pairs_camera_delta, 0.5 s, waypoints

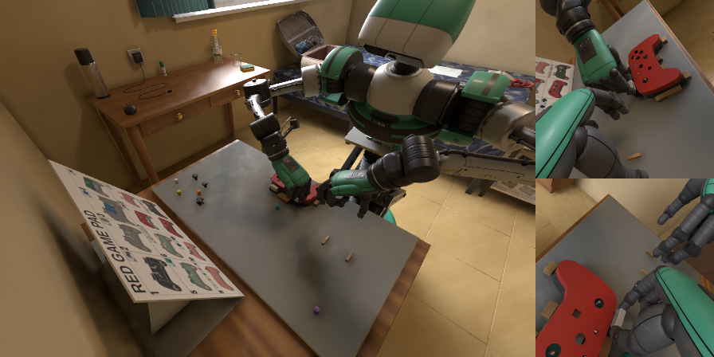R 83 52 701, 2 74 67, 72 45 -53, 12, tips 15 28 124, 16 64 126, 7 45 62, -10 42 56, -22 41 51. L 184 67 591, 2 75 67, 83 36 -42, 78, tips 15 0 124, 24 -93 125, 6 -94 125, -10 -40 66, -21 -39 60. Base. Camera 564, -2 -74 -67

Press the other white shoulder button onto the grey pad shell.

R: position x=+0 y=+4 z=+4 rotation rx=-0.1 ry=-0.4 rz=-0.3 grip=-12 thumb thumb_x=+2 thumb_y=+11 thumb_z=-3 index index_x=+2 index_y=-12 index_z=-3 middle middle_x=+0 middle_y=+0 middle_z=+0 ring ring_x=+1 ring_y=+0 ring_z=+0 little little_x=+0 little_y=+0 little_z=+0 | L: position x=+0 y=+0 z=+0 rotation rx=-0.1 ry=-0.4 rz=-0.4 grip=+1 middle middle_x=+0 middle_y=+0 middle_z=+0 little little_x=+0 little_y=+0 little_z=+0 | base forward=+0 left=+0 turn_left=+0.0
